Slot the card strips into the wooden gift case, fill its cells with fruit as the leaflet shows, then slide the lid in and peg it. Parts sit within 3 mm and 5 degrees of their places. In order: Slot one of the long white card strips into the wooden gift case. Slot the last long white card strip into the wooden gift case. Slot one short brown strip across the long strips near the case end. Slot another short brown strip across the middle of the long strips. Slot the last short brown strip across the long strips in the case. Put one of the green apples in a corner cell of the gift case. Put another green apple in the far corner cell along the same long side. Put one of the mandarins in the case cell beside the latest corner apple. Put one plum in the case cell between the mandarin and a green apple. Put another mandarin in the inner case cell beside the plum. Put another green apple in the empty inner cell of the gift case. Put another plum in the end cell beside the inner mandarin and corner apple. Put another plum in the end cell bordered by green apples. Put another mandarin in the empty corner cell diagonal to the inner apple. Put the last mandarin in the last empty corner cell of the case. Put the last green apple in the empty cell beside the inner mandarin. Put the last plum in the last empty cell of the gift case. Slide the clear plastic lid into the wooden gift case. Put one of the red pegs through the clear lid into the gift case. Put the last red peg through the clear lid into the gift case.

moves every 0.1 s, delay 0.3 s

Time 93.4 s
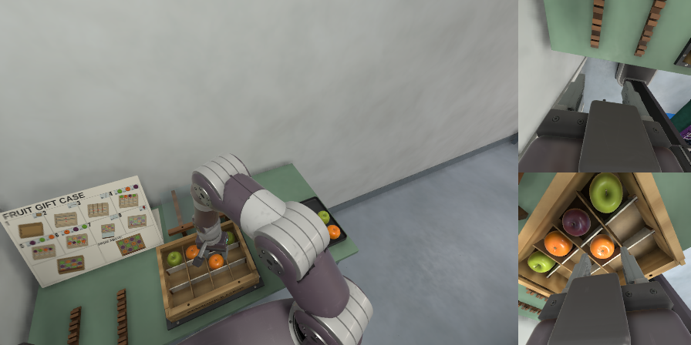C547 R461703341500600500599500488057e481584320 L376686257501600500592499540070e400563250

R551503521500505499500
R550503521500505499500
R551502521500506499503
R551502521500506499500
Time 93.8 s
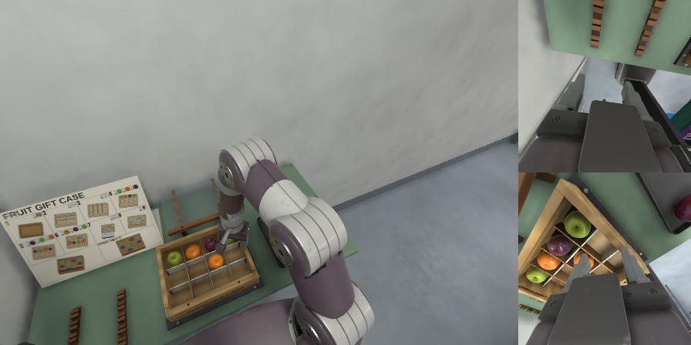C547 R479701349499600500598501481060e493578326 L375686257501600500592499540070e400563249

R551502521500505499500
R551502522501505499500
R550502522501506499500
R550502522501506499500
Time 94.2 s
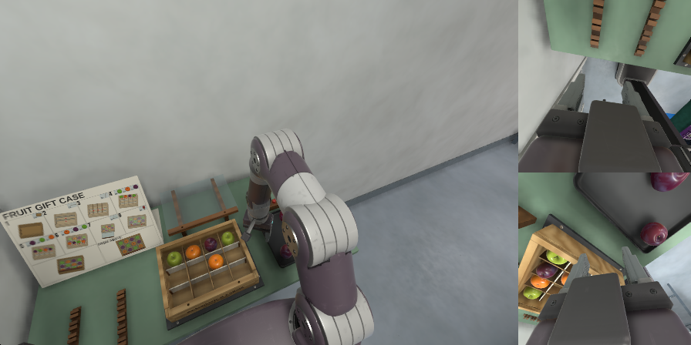C547 R499702358500600500596500473063e507579333 L375686257501600500592499540070e400563249

R550503521500505499503
R551503522500505499500
R551502522500505499503
R551502522501506499500
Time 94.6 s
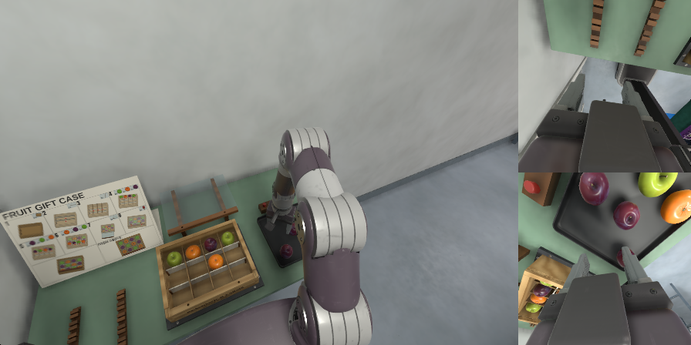C547 R519703367500600500594500466063e521580338 L375686257501600500592499540070e400563249

R548502521501505500500
R540502517501504500500
R530501513500503499500
R517501506
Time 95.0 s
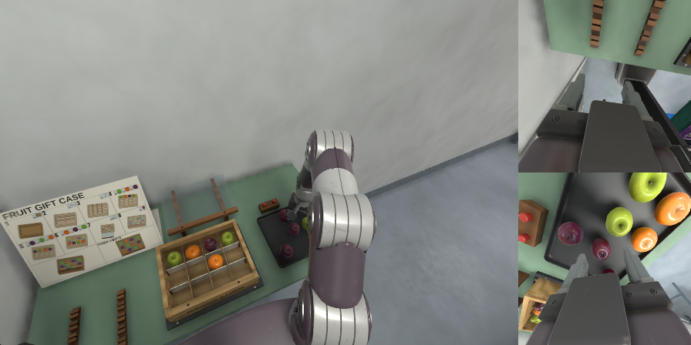C547 R540704376500600500591500459067e535584341 L375686256501600500592499540070e400563249

R506500502501501499500
hold
hold
hold
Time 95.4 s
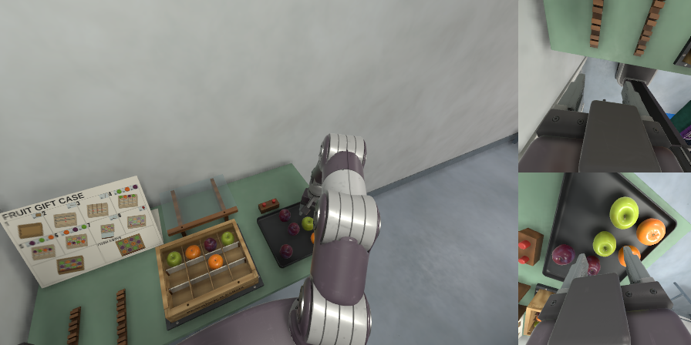C547 R550705381500600500590500456067e543588343 L375686256501600500592499540070e399563249

hold
R500507499
R500515499
R500520499
R500522498500500500500
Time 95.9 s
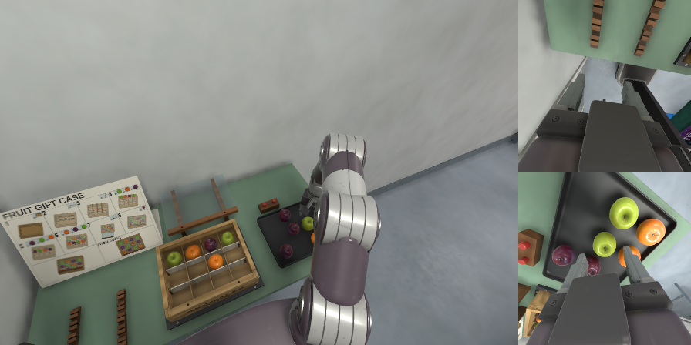C547 R550705381500600501590500455067e543588343 L375686256501600500592499540070e400563249

R500520498
R500516499
R500508499
hold
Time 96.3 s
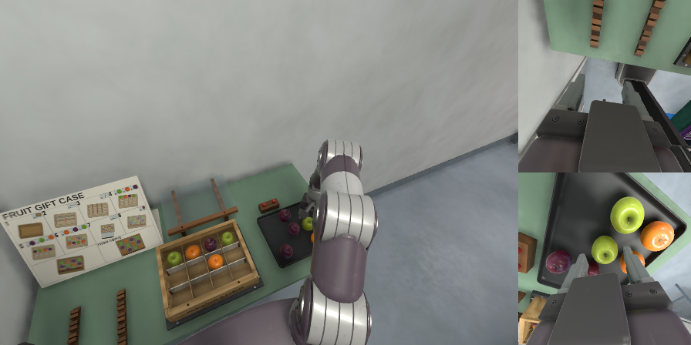C547 R550713381500600500590500455067e543595345 L375686257501600500592499540070e400563249

R500499499
R500499500500500500481
hold
hold
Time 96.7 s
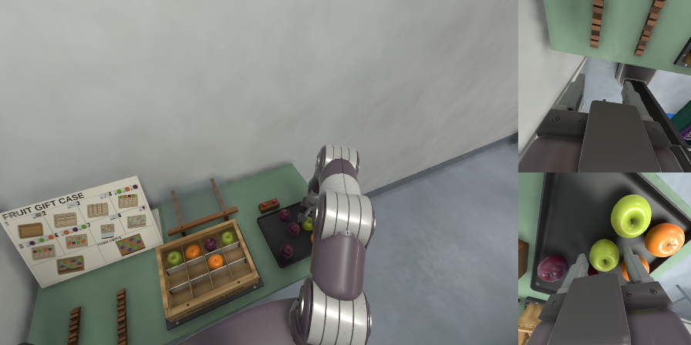C547 R550717380500600500590500455067e543598346 L375686256501600500592499540070e400563249

R500499499
R500497499
R500486499
R500473499
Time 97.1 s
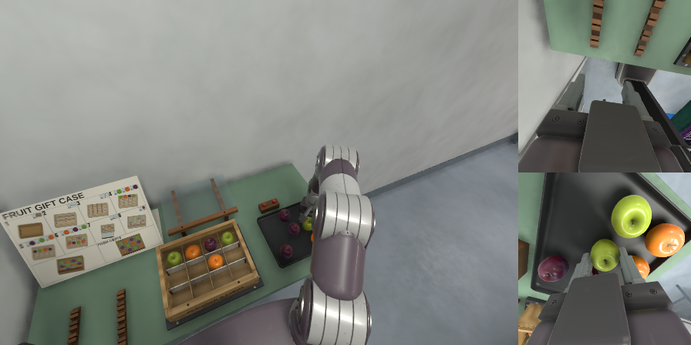C547 R550717380500600500590500455051e543599346 L375686256501600500592499540070e400563249

R498459498
R493453495
R479459489
R465472483499501500500
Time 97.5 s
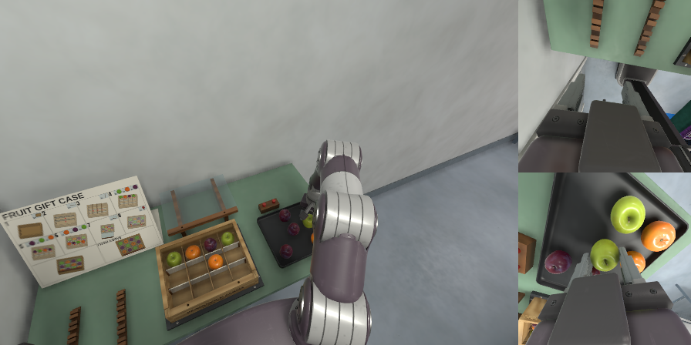C547 R549710380500600500589500455051e543594344 L375686256501600500592499540070e400563249

R455486479
R451495477
R451499476500501501500
R450500476500502501500
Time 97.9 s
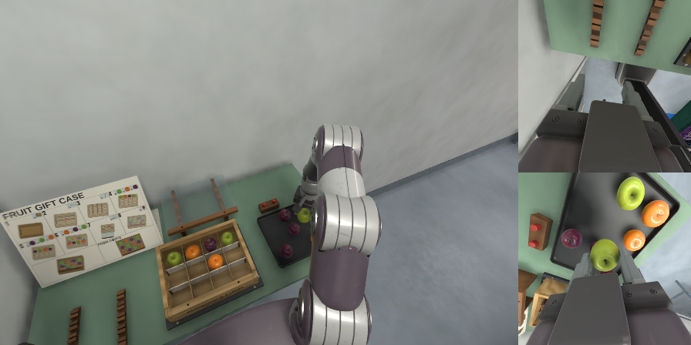C547 R539695376501600501589500455051e537579339 L375686257501600500592500540070e400563249

R450500475
R450500475499501501500
R451500476
R450500476499501501500
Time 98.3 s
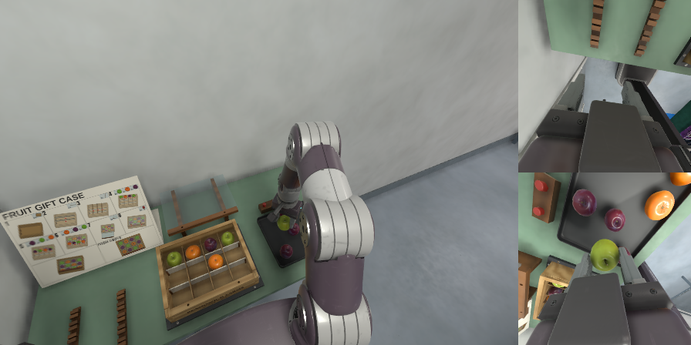C547 R519695367501600501588500453051e524575335 L375686256501600500592500540070e400563249

R450500477
R450500477500501501500
R451500477500501501500
R451500477499501501500
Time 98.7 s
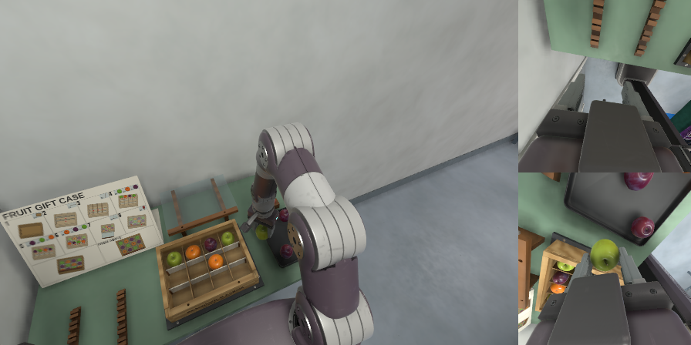C547 R498695357501600500588500452051e510574331 L375686257501600500592499540070e400563249

R450500476499501501500
R449500477
R451501477500501501500
R450500477500502501500
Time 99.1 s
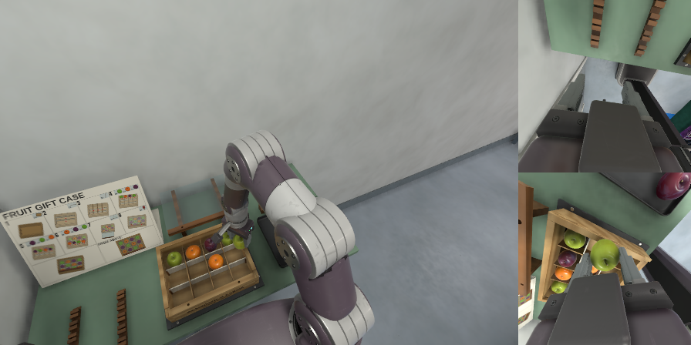C547 R477695348501600500587499451051e496574325 L375686257501600500592499540070e400563249

R450500476
R453500478499501501500
R461500482
R472500486
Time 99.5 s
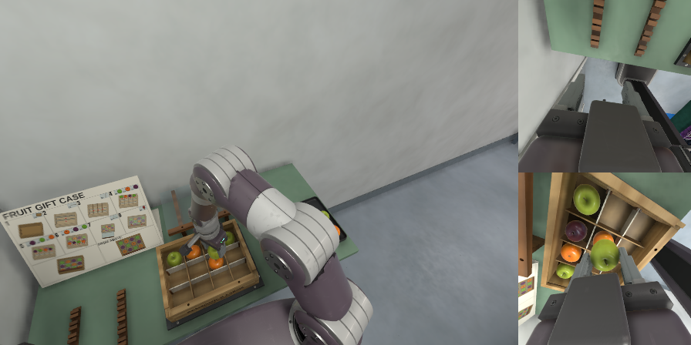C547 R456696339501600501586500449051e484576317 L375686257501600500592499540070e400563249

R485500492
hold
R500499499500501501500
hold
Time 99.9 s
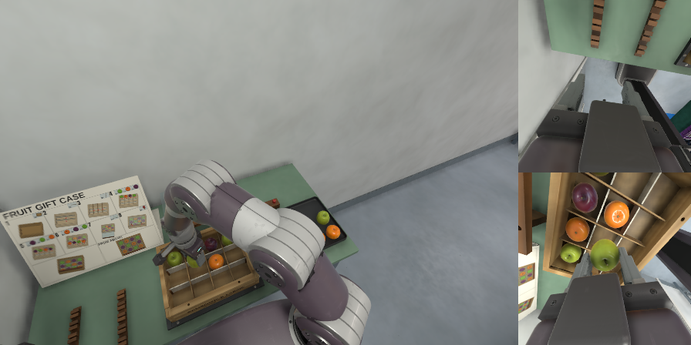C547 R442696332501600500586499448051e475580311 L376686257501600500592499540070e401563250

R501499499500500501500
hold
hold
R501511500
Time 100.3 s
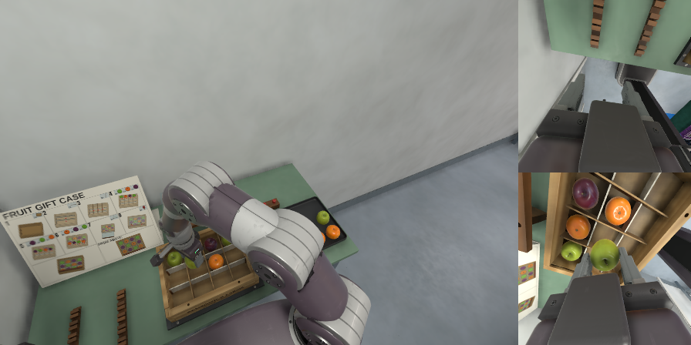C547 R441696332500600500585500448051e474580311 L376686257501600500592499540070e400563250

R501523500
R501533500
R501535500500500500500
R501528500
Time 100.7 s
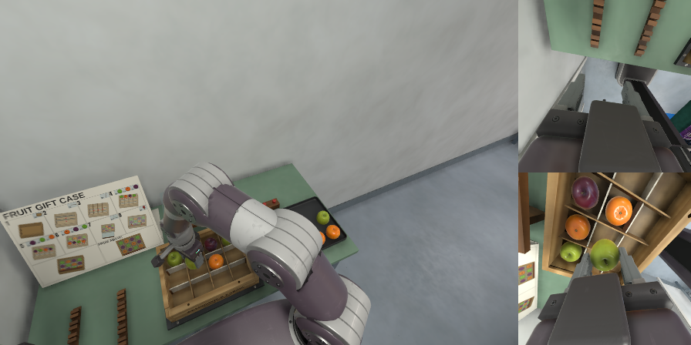C547 R441699332500600500585500448051e474581311 L376686257501600500592499540070e400563250

R502518499
R501508499
R501502499500500500505
hold
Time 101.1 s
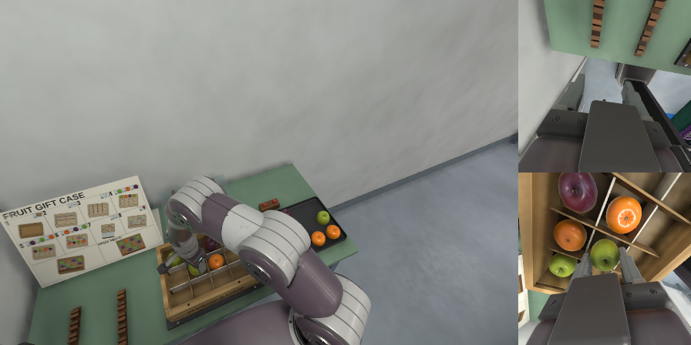C547 R441712332500600500585500448051e471592313 L376686257501600500592499540070e401563249

R501497500
R501486500
R504473500
R517467503501502501500
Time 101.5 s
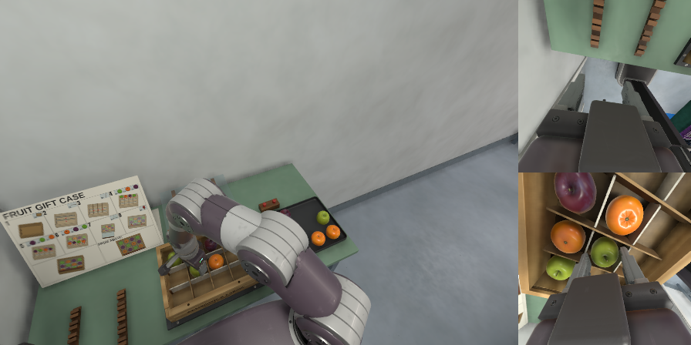C547 R441713332500600500585499448056e470594314 L376686257501600500592499540070e400563250

R532470506500503500500
R546483509500503499500
R554495511500504499503
R557503511500505499500
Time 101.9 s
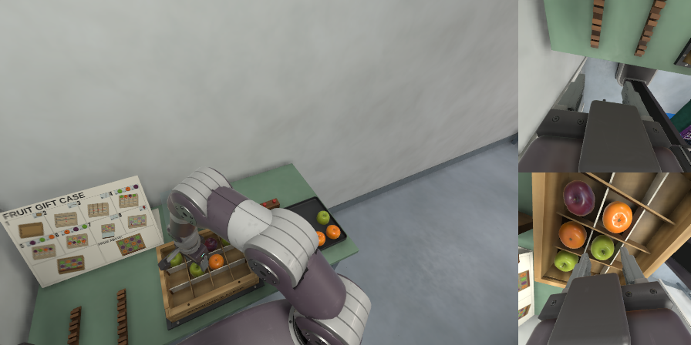C547 R445703333499600501585501447056e474586313 L376686257501600500592499540070e401563250

R558503511500505499500
R558503511500504499500
R558503511500504499500
R558503511500504499500
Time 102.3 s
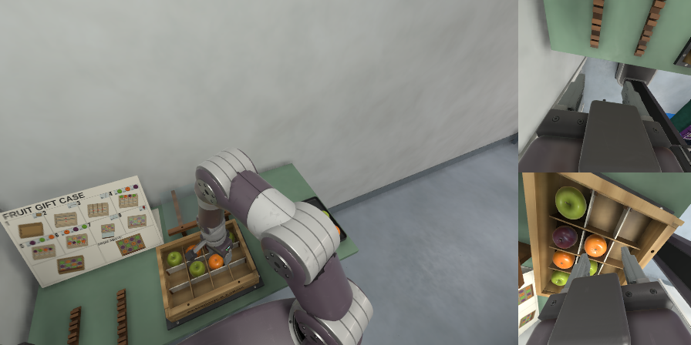C547 R466701338500600500581500442059e484579318 L375686257501600500592499540070e400563249

R558503512500505499503
R557503512500505499500
R557503511500504499500
R556503511501504500500
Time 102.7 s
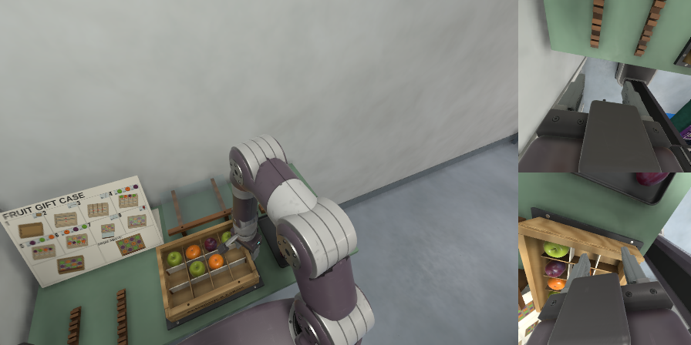C547 R489702343500600500578500437062e498577326 L375686257501600500592499540070e400563249

R554503511500505500500
R546502510500504499500
R535502506500503499500
R520501502
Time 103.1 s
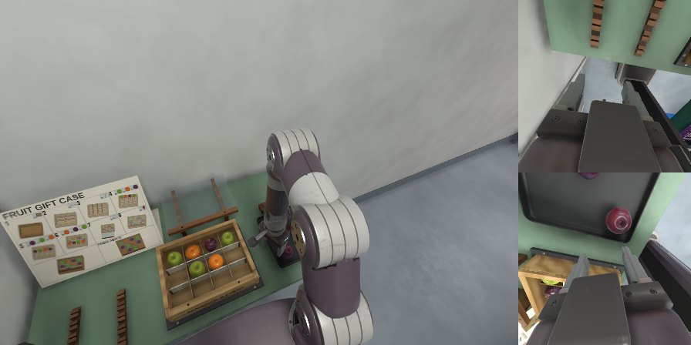C547 R512704348499600500574501432062e514577333 L375686257501600500592499540070e400563249

hold
R502499500
hold
R501501499
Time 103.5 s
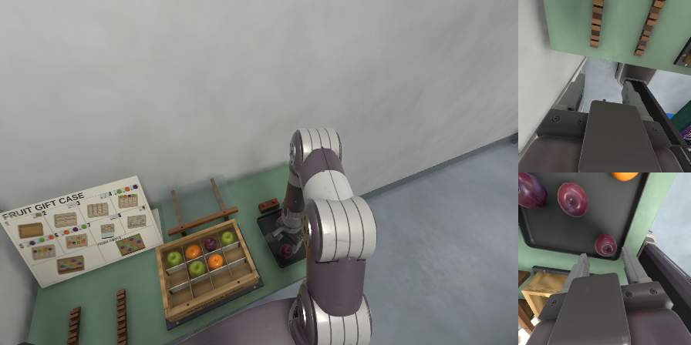C547 R524705351500600500571500430062e525578335 L375686257501600500592499540070e399563249

R501511499
R500522499
R500527499
R501524498
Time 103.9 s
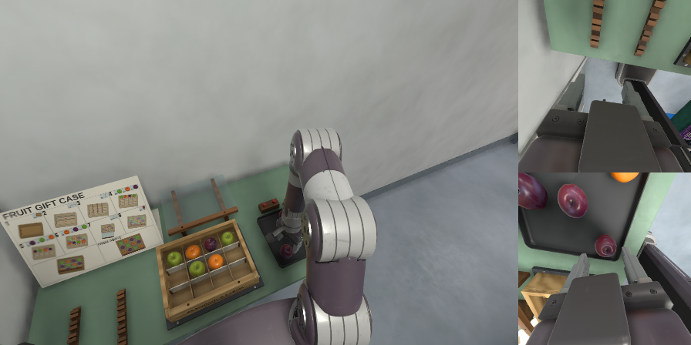C547 R524705351500600500571500430062e526579335 L375686257501600500592499540070e400563249

R501514498
R501504498501500500500
hold
R500499499501500500497
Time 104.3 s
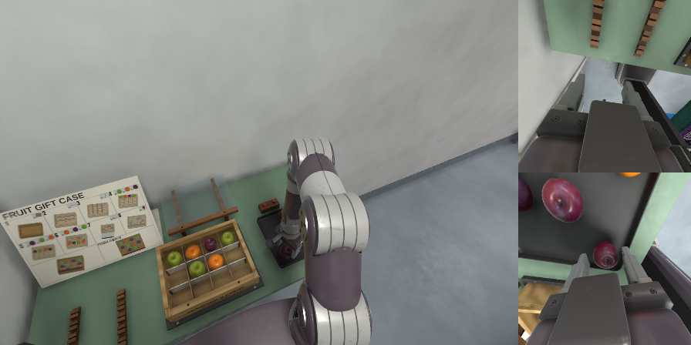C547 R524716350500600499571499430062e525588339 L375686256501600500592499540070e400563249

hold
R501499500500500500497
R501499500
R501499499500500500497
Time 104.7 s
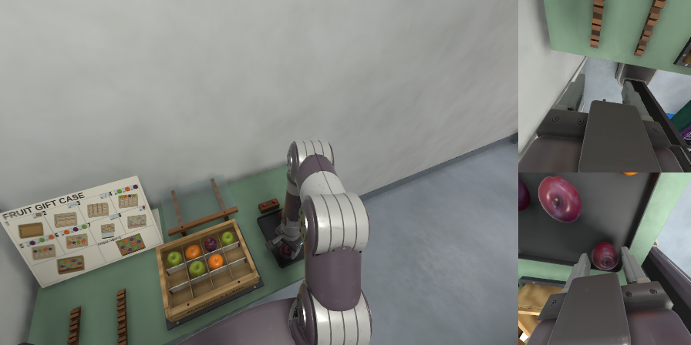C547 R524716350500600500571500430059e525589340 L375686257501600500592499540070e400563249

hold
R500499499500500500497
hold
R500500500500500500497
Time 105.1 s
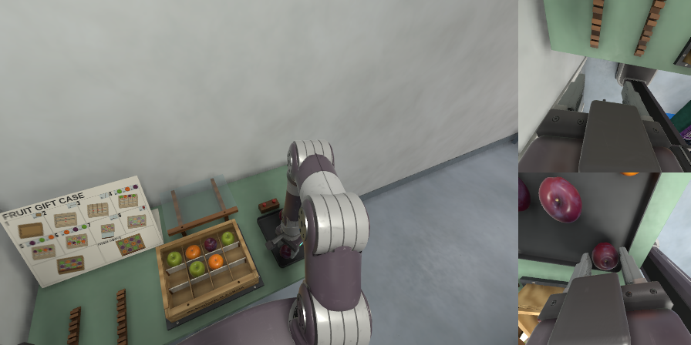C547 R524716350500600500571500430053e525589339 L375686257501600500592499540070e400563249

hold
R501499499500500500497
R501499499
hold
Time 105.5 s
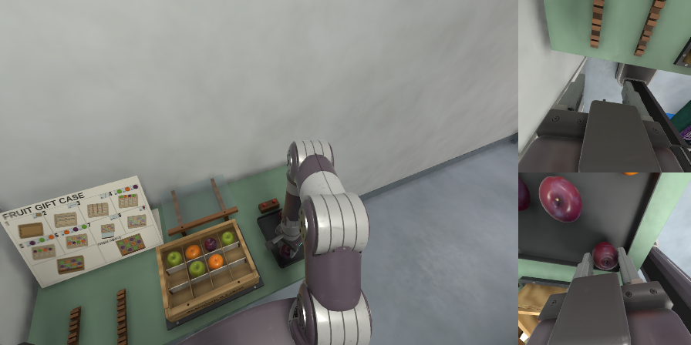C547 R524716350500600500571500430047e525589339 L375686257501600500592499540070e400563249

R501499499500500500497
hold
hold
hold
hold
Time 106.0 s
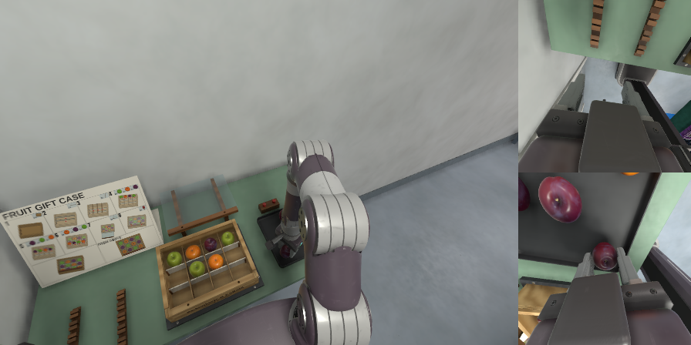C547 R524716350500600500571500430045e525589339 L375686257501600500592499540070e400563249

R500499500501500500497
R499499499
hold
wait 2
R501487499e500490486 Le499500500
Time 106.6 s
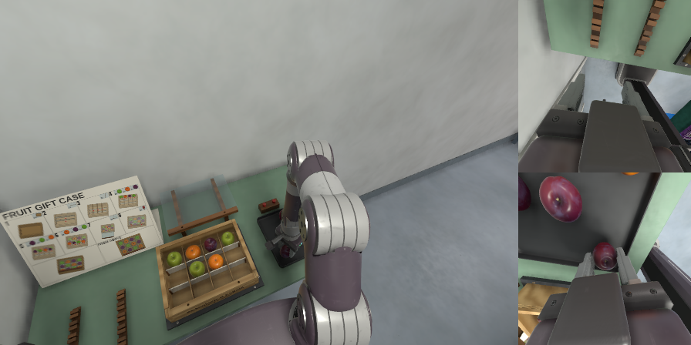C547 R524716350500600501571500430043e525589339 L375686257501600500592499540070e400563249

R500472499
R498458498
R493452498499500500500
R478461498
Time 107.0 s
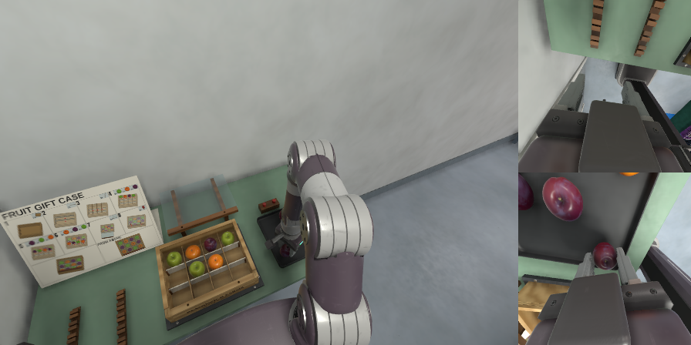C547 R524712350500600501571500430043e525587337 L375685256501600499592499540070e400563249

R462474498
R451488496
R447496496
R445500496
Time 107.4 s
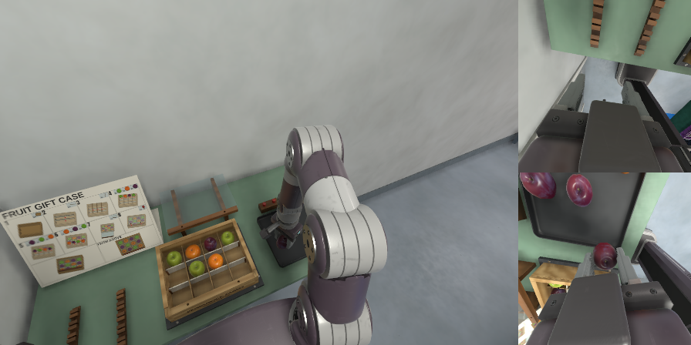C547 R517695350501600501571500430043e522572328 L375685257501600500592499540070e399562250

R445500496
R446500495
R448501495
R457501496
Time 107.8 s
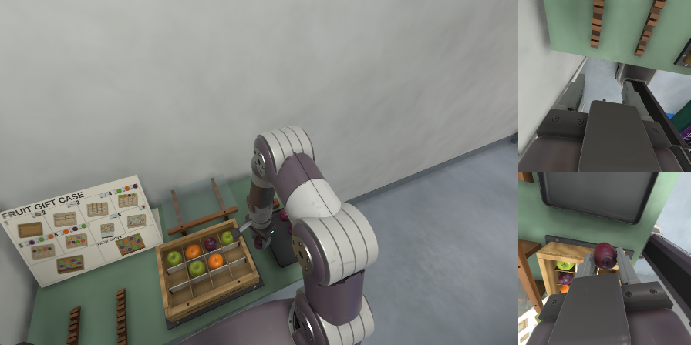C547 R496694348502600500571499430043e509571324 L375685257501600500592499540070e400562249

R468500497
R483500498
R494499499
hold
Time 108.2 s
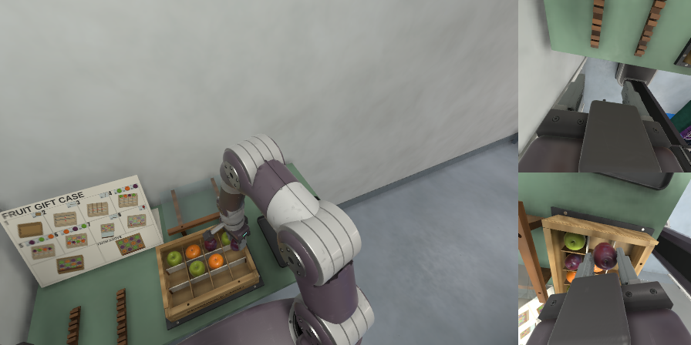C547 R476694346502600500571499430043e496574321 L375685257501600500592499540070e400562250

hold
hold
hold
R502499500
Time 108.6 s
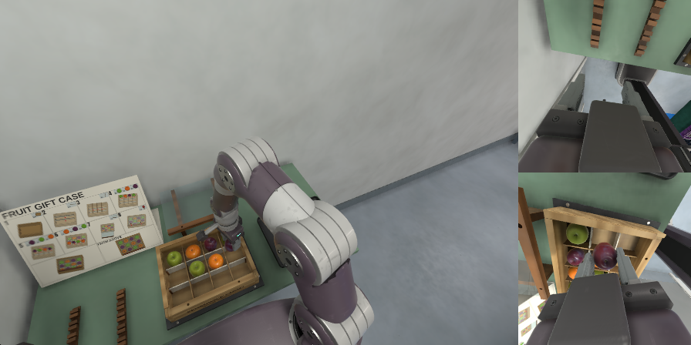C547 R473694346501600500571500430043e493574320 L375685257501600500592499540070e400562249

hold
R502499500
hold
hold
hold
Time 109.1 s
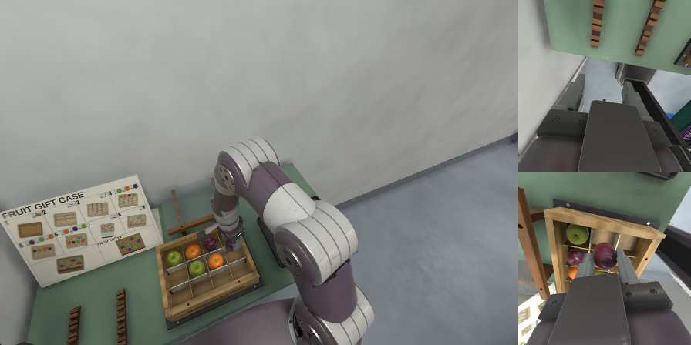C547 R473694346501600500571500430043e494574321 L375685257501600500592499540070e400562249

R502512500
R503525501
R503535502
R502536502
R502530500
R502519499
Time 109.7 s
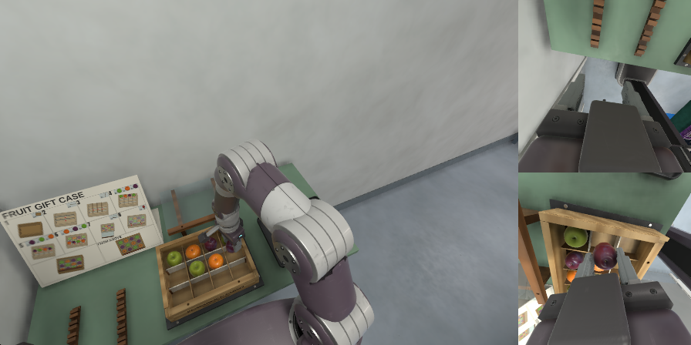C547 R474699347501600500571499430043e492578323 L375685257501600500592499540070e400562250

R501509499
R501503499501500500503
hold
hold
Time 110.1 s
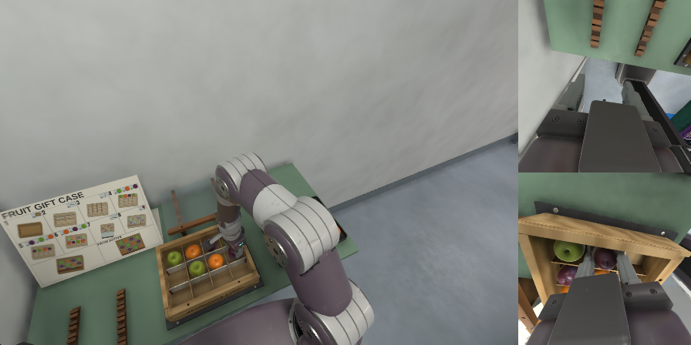C547 R474712347501600500571499430043e490589327 L375685256501600500592499540070e400562249

hold
R501499500500500501503
hold
R501497500
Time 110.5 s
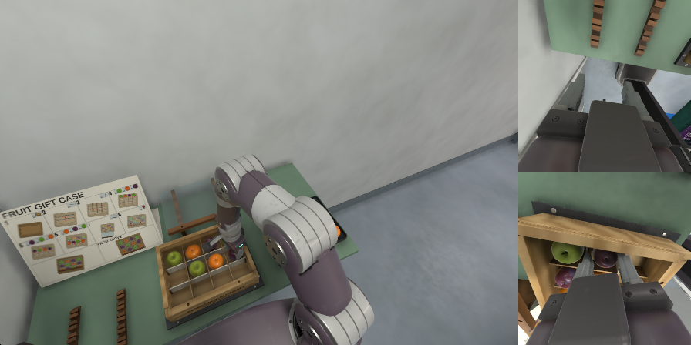C547 R474713347501600500571500430046e489590327 L375685257501600500592499540070e400562249

R501487499
R502475500
R508465503
R518463507500500500503
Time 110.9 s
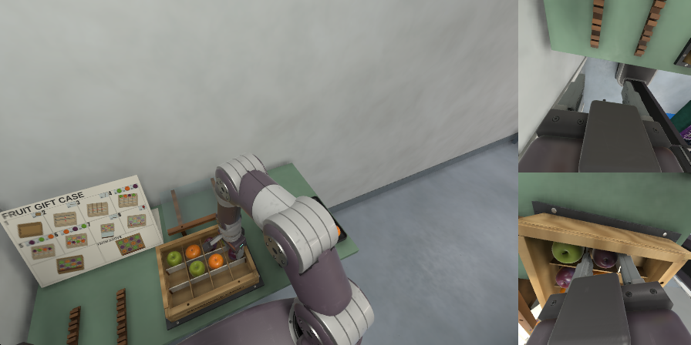C547 R474713347500600500571500430049e490589327 L375685257501600500592499540070e400562249

R532477513
R544494518499500499500
R550504521
R550505522500500499503
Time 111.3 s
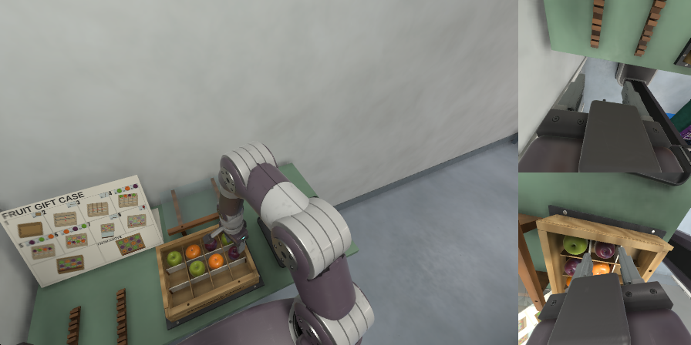C547 R477700349500600501571501430053e495579324 L376685257501600500592499540070e400562250

R550505521
R551505521
R550505521
R551506522500500499503
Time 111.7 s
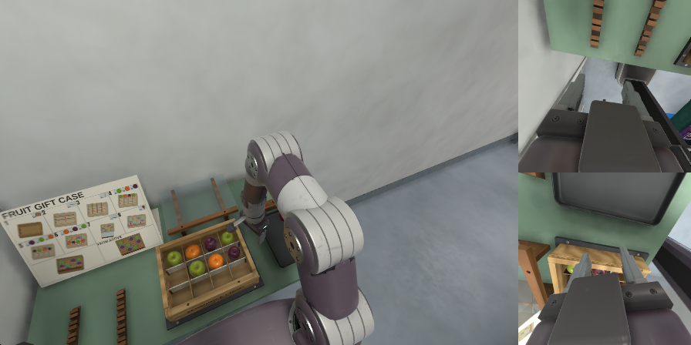C547 R495699357500600500571500430055e507578330 L375685257501600500592499540070e400562249

R550506522
R548505521
R540504517
R530503512
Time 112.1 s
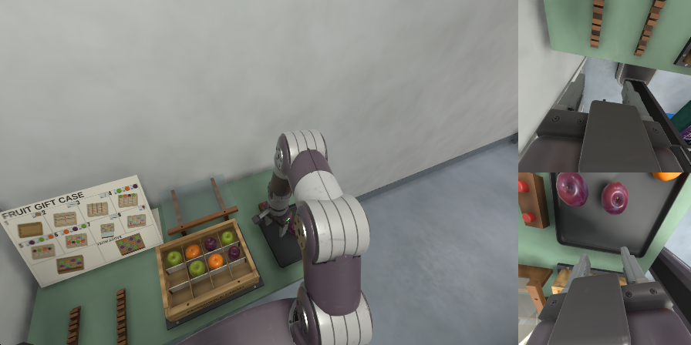C547 R516702366500600500571500430058e521581336 L375685257501600500592499540070e400562249

R517501506
hold
hold
R500500499
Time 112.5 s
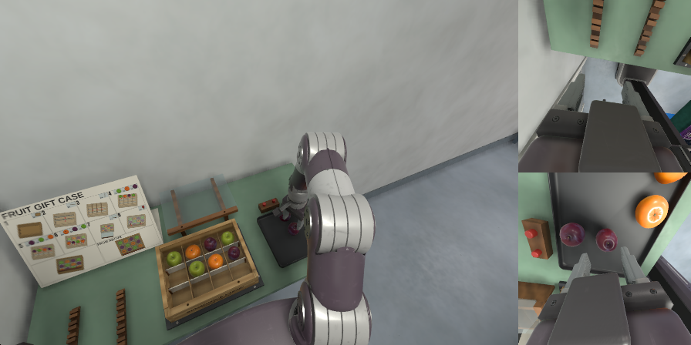C547 R532704373500600500571500430058e531584339 L375685256501600500592499540070e399562249

hold
hold
hold
R500499499
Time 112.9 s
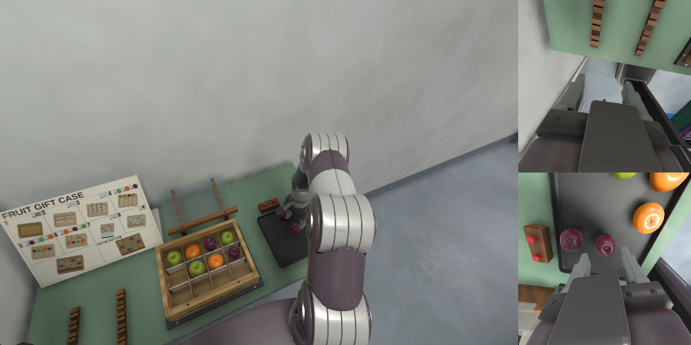C547 R533704374501600500571499430058e532585340 L375685257501600500592499540070e400562249

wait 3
R501511499500500500503
R502523498500500500505
R502528498
R502524499
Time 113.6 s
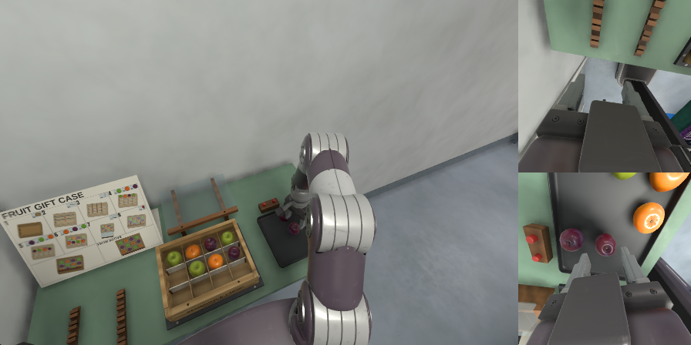C547 R533704374501600500571499430058e532585340 L375685257501600500592499540070e400562249

R501514499
hold
hold
R500499499501500500497
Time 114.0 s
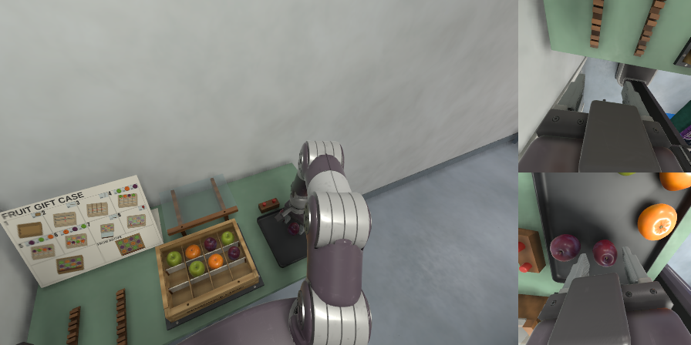C547 R534714374501600499571499430063e532593343 L375685256501600500592499540070e400562249

hold
R501499500500500500497
R501499500
R501499499500500501497
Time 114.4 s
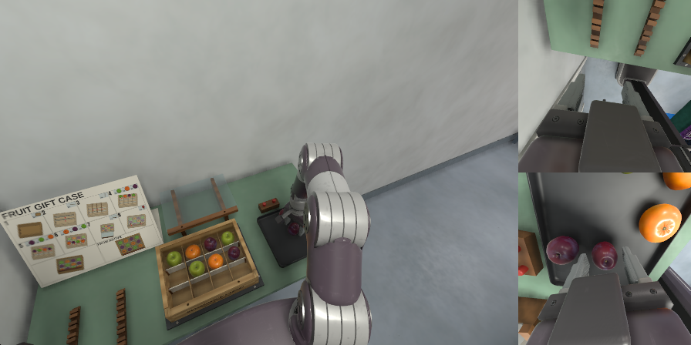C547 R534715374501600500571499430060e532594343 L375685257501600500592499540070e400562249

hold
R500499499500500500497
hold
R500500500500500500497
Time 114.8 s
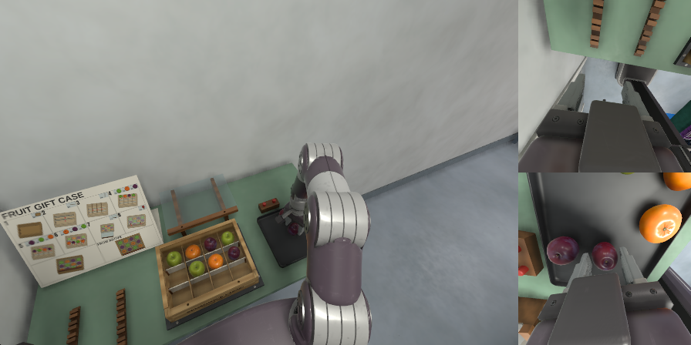C547 R534715374500600500571500430054e533594343 L375685256501600500592499540070e400562249

hold
R501499499500500500497
hold
R500499499501500500497
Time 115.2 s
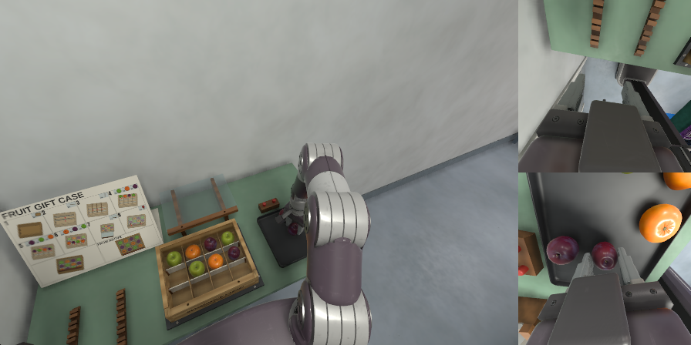C547 R534715374500600500571500430048e533594343 L375685256501600500592499540070e400562249

hold
R500499499500500500500
R500499499500500500497
hold
